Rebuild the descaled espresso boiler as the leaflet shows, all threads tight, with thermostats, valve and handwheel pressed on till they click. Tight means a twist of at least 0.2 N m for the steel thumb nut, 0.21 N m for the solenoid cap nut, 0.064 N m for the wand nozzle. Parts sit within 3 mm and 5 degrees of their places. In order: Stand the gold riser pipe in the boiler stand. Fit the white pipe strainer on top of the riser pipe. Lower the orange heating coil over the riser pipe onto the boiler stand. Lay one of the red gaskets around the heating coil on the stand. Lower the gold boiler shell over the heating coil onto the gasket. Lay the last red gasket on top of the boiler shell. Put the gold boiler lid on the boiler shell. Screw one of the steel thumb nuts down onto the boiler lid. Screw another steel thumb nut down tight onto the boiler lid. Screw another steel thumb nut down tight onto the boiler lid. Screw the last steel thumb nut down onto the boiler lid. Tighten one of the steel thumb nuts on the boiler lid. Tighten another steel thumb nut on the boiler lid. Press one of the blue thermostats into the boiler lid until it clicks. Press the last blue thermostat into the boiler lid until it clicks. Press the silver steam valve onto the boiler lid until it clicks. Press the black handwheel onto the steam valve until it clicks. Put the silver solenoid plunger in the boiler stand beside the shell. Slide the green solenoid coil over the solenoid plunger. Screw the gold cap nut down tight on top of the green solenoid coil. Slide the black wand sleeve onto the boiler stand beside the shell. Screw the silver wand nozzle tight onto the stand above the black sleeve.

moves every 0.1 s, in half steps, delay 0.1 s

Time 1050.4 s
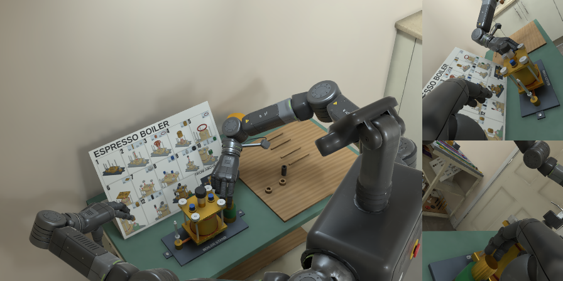C541 R498797516491591460481459411034t514522624i524571626m506571625r490541563l478539558e574729547 L422767464518596521439528426096t515512623i521394624m504394625r487393622l472396602e459733396

Rr500500502l501500501
R503498499500500500500
Rr500499501
hold
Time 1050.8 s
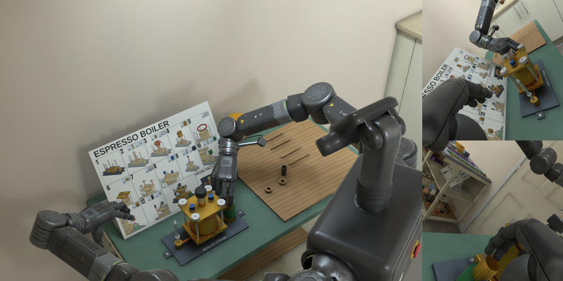C541 R499797516493591460484459410034t514522624i524571626m506571625r490541566l479539559e570730546 L423767464518596522439528426096t515512623i521394624m504394625r487393622l472396602e459733396

Ri500498500m500499500
Rt501504501i500494500m500495500
R504498498
R504498498500502500500t501504500i500494500m500495500
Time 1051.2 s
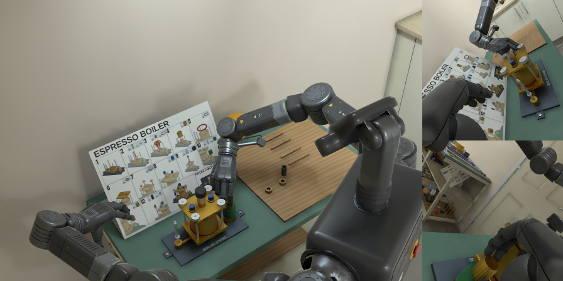C541 R499797516493591460484459410029t515524624i524568626m506568625r490540566l479539559e570730546 L423767464519596522439528426096t515512623i521394624m504394625r487393622l472396602e459733396

R503498499500504500500t500501500i500499500m500495500
R503498499500508500500t501506499i499496499m500498499
R503498499500516500500t501513497i499494498m500496498r500500498l500500498
R505498499500540500500t502517495i498491497m500494497r500500497e563502519
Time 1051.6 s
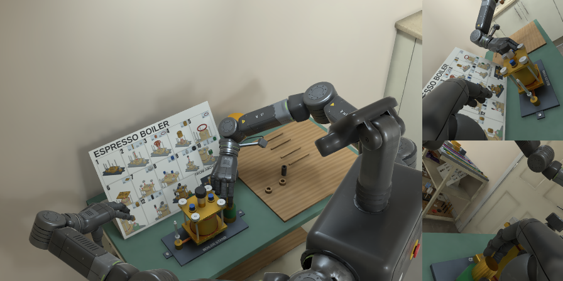C541 R499797516492591460480459411026t515525625i524566626m506565626r490540566l479539559e571730546 L422767464519596522439528426096t515512623i521394624m504394625r487393622l472396602e459733396

R508498498500572500500t502516496r500500497l501500497
R510498494501592503500t503516495i498491497m499493497r500500497
R508496493501594503500t503516495i499490497r500500497l501501497
R507496492499588502500r500500497
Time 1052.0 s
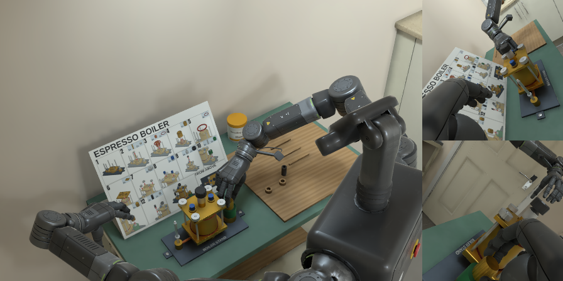C541 R499797516473592470439460431023t514528624i524566625m506565625r490540562l479539556e590729551 L423767464519596522439528426096t515512623i521394624m504394625r487393622l472396602e460733396

R503498490497586501500t503516496r500500497l500500498
R501496489499586502500r500500497l500500498
R501494489499586502500e500500500
R499496490500586500500e483530497
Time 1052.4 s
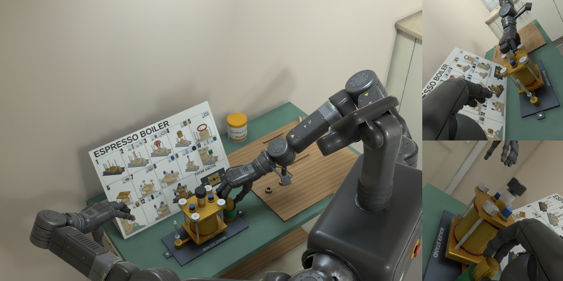C541 R499797515460591491411459479023t513527624i525565625m506565625r491540559l479540553e602725552 L423767464518596521439528426096t515512623i521394624m504394625r487393622l472396602e460733397

R499500490501584498500t505518495i498492498r499501499l500501499e458550492
R499498490501584498500e429554487
R498498492502584501500e406560479
R496498491502586501500r500501499l500501499
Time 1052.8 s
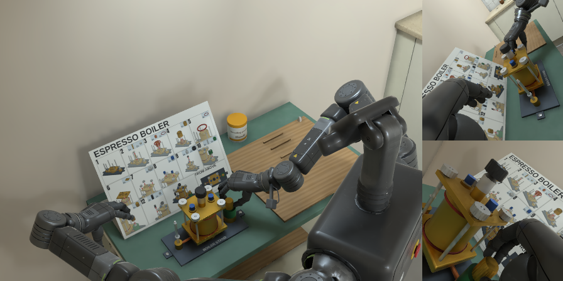C541 R500797515462592514415460533023t514527624i524565625m506564625r490541557l479541552e595733551 L423767464518596522439528426096t515512623i521394624m504394625r487393622l472396602e460733397

R493498492502588501500e378568451
R495498493501568498500e401550455
R497498494503534499500r500502499
hold
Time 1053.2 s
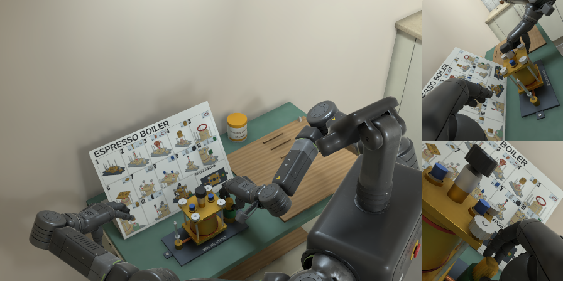C541 R499797514475592531442460571023t514527624i524565625m505564625r490541557l478542551e574745543 L422768464519596522439528426096t515512623i521394624m504394625r487393622l472396602e460733397

hold
hold
hold
Rt504516496
Rt502508498i499496499m500497499
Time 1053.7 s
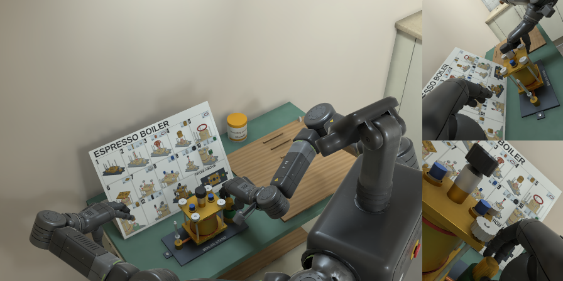C541 R499797514475591532443459572023t514527624i524565625m505565625r490543556l478542551e572746542 L423767464519596522439528426096t515512623i521394624m504394625r487393622l472396602e460733397

R499498497499496502500t500499500i500501500m501500500
R501498498499484502500m500501500
R502498501500468500500t501499500i500502500m500502500
R502498504500444500500t501498500i500502500m500502500
R504498505500424500500t500497500i500503500m500503500e599438540
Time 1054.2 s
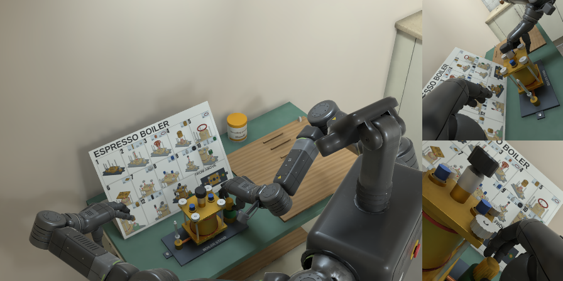C541 R499797514472591529436459565027t513525624i524567626m506567625r490543556l478542551e576744544 L423767464519596522439528426096t515512623i521394624m504394625r487393622l472396602e459733397

R506498506500416500500t500498500m500502500
R505498507499414502500
R505498507499414502500e578448512
R503498506499414502500i500501500r500499502l500499501
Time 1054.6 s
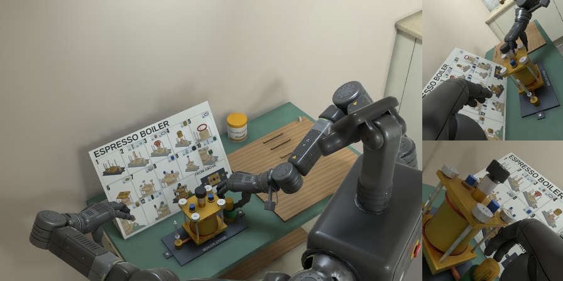C541 R499797514461591510411460521033t514522624i524570626m506569625r490543556l478542551e596732551 L423767464518596522439528426096t515512623i521394624m504394625r487393622l472396602e460733397

R501496505500416500500t500501500r500499504l500498502
R501498507500416500500t501501500m500501500l501498503
R498496508500414500500l501499505
R499498506498412499500r500498504
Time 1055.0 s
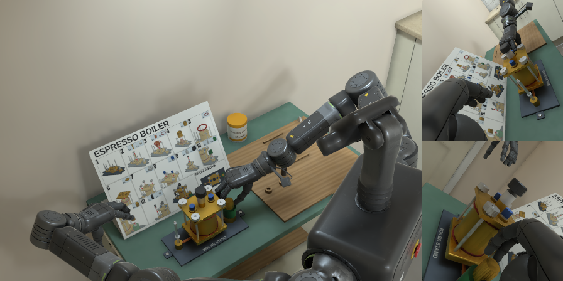C541 R499797515462591486415459467033t514522624i524571626m506570625r490542559l478540553e602725552 L423767464518596522439528426096t515512623i521394624m504394625r487393622l472396602e460733397

R497496505498408499500m501501500l500500503
R496498502500404500500r500498503l500500502
R495496502500404500500r500500502l500500502
R497496498498432499500r500500502
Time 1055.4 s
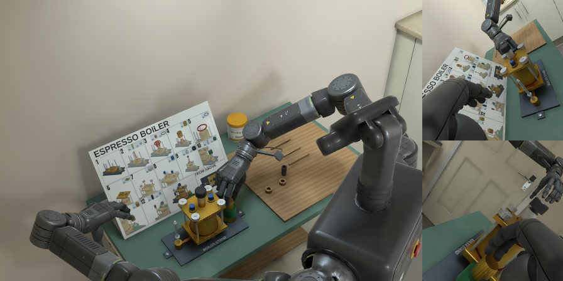C541 R499797516478591466452459422033t515523624i524571626m506571625r490540563l478539558e586727551 L423767464518596521439528426096t515512623i521394624m504394625r487393622l472396602e460733397

R500496496499468497500
Rr500500502
hold
hold
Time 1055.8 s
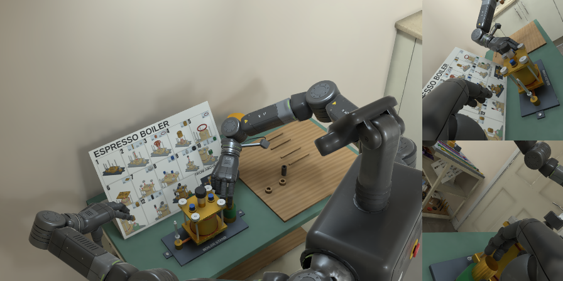C541 R499797516490591460478459411033t515523624i524571626m507571625r490540565l478540559e573729547 L422767464519596522439528426096t515512623i521394624m504394625r487393622l472396602e460733396

hold
Rt500501500i500498500m500499500
R501500498t500505500i500494500m500495500
R501500498500502500500
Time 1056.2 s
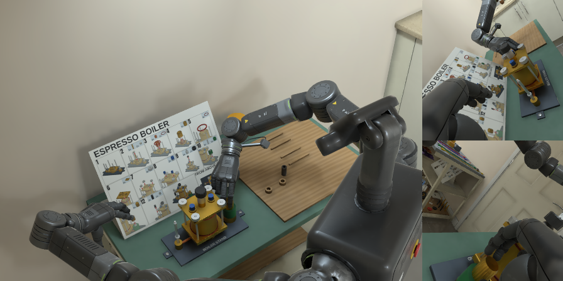C541 R499797516490591460478459412033t515523624i524570626m507571625r490540566l478540559e573729547 L423767464519596522439528426096t515512623i521394624m504394625r487393622l472396602e460733397

R501498498502504501500t500504500i500494500m500495500
R503498499502510501500t500499500i499500499m500498500
R504498498500522500500t501506499i499496499m500498499r500500499
R506500497500552500500t501513497i499493498m499496498r500500497l501500498
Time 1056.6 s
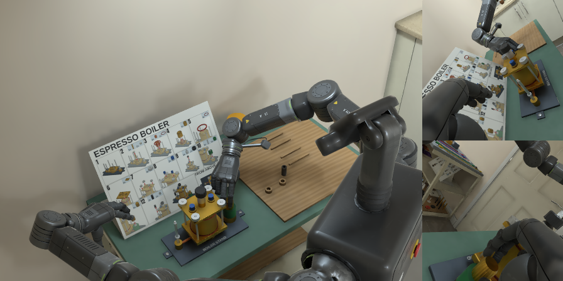C541 R499797516489592461475460412027t515525625i524566626m507566625r490540566l478540559e575729548 L423767464519596522439528426096t515512623i521394624m504394625r487393622l472396602e460733397

R507498495500582500500t502518495i499490497m499493497
R510496494499594502500r500500497l501500497
R507496492499592502500t504516496i498490498m500493498r500500497
R502496492499588502500r500500497l500500498
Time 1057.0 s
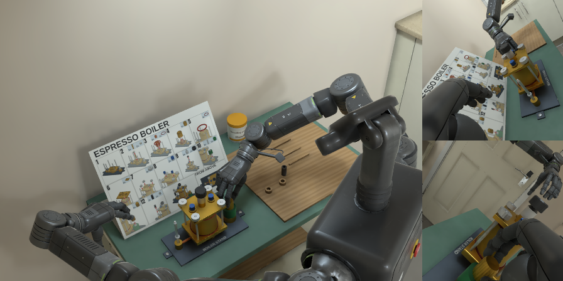C541 R499798515472592471436460435023t512528624i525566625m506565625r490540563l479540557e594727552 L423767464519596521439528426096t515512623i521394624m504394625r487393622l472396602e460733397

R500496491499588502500r500500497l500500498
R500496491501586503500t506516496r500500497l500500498
R499496490502584501500
R499498490500584500500i498491497r500501498l500501498
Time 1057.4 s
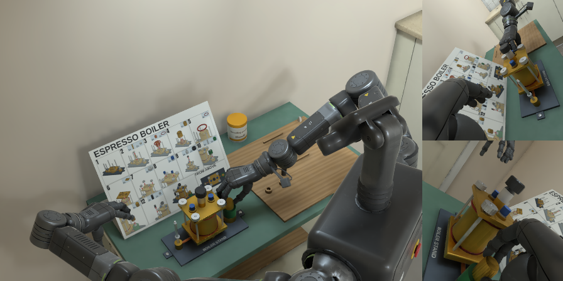C541 R499798515460591492410459484023t513527624i524565626m506565625r491540560l479540554e602726552 L423767464518596522439528426096t515512623i521394624m504394625r487393622l472396602e460733397

R497498489500584500500e430546490
R496498491502584501500e404552482
R494498490502586501500i498490497r499501499l500501499e384562469
R494498490502584501500e382566456
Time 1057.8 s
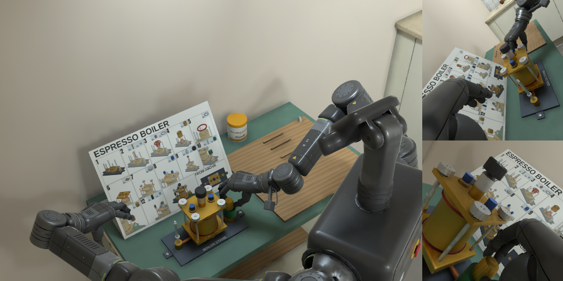C541 R500798515463592516416460537023t514527624i524565626m506564625r491540558l479541552e590734550 L423767464518596521439528426096t515512623i521394624m504394625r487393622l472396602e460733397

R495498493502558501500
R497498494r500501499
hold
R498498496500500500500
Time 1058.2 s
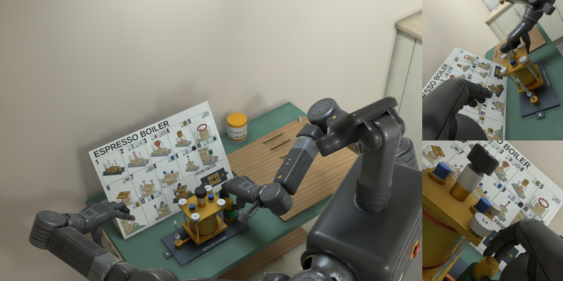C541 R500798514473591530438460567023t514528624i524565626m506565625r490541557l478542552e575743544 L422767464519596522439528426096t515512623i521394624m504394625r487393622l472396602e460733397

hold
Rr500501499l500500499
Rt503509498i499494499m500497499
R498496496502498501500t500501500i500499500m500499500r500499500l500500501
R499496497502490501500t500499500i500501500m500501500r500499501l500500501
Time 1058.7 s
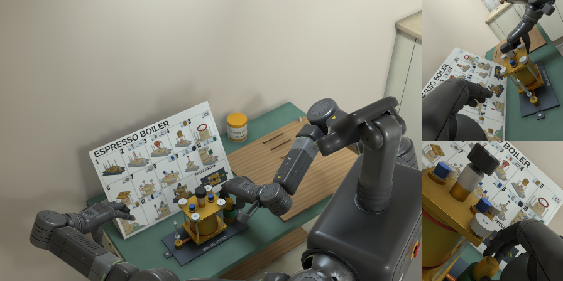C541 R499798514473592530438460568023t513528624i524565626m506565625r490542556l478542551e574743544 L423767464519596522439528426096t515512623i521394624m504394625r487393622l472396602e460733397

R499498497505478498500t500498500i500501500m500501500
R500500500507458495500t501498500i500502500m500502500
R501500503510432494500t501498500i500503500m500502500e571444533
R503498506512412491500t501496500i500505500m500505500r500500502l500500501
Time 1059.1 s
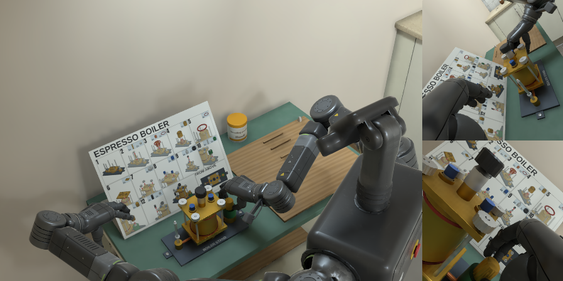C541 R499798514470591528428459556028t513525624i524567626m506567626r490541557l478542552e579740546 L423767464519596522439528426096t515512623i521394624m504394625r487393622l472396602e460733397

R505498507510406490500t501497500m500504500r500500504l501498505
R502500508509408489500i500502499r500499503l501499504e570430519
R501498507506408490500t501500500r500499506
R499496506503408495500t500501500l501499503
